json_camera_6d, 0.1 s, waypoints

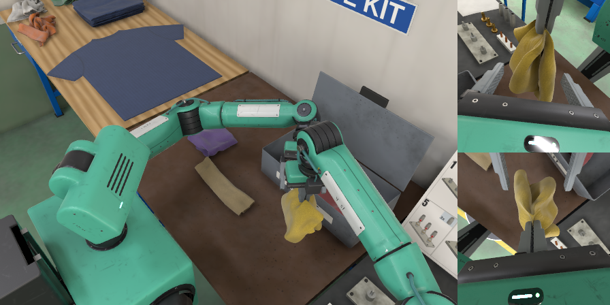R 186 109 949, 0 63 77, 100 -5 4, 2. L 199 93 1031, -10 96 -27, -99 -8 10, 98. Base. Camera 1012, -2 -70 -71
{"right": {"position": [0.186, 0.109, 0.949], "rotation": [-0.060, -0.773, 0.632, 0.998, -0.047, 0.038], "gripper": 0.002}, "left": {"position": [0.199, 0.093, 1.031], "rotation": [-0.078, -0.281, -0.956, -0.992, -0.078, 0.104], "gripper": 0.098}, "base": [0.000, 0.000, 0.000]}

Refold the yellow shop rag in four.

{"right": {"position": [0.186, 0.108, 0.950], "rotation": [-0.062, -0.772, 0.632, 0.998, -0.048, 0.039], "gripper": 0.000}, "left": {"position": [0.197, 0.109, 1.026], "rotation": [-0.082, -0.273, -0.959, -0.991, -0.076, 0.107], "gripper": 0.097}, "base": [-0.001, 0.000, 0.000]}
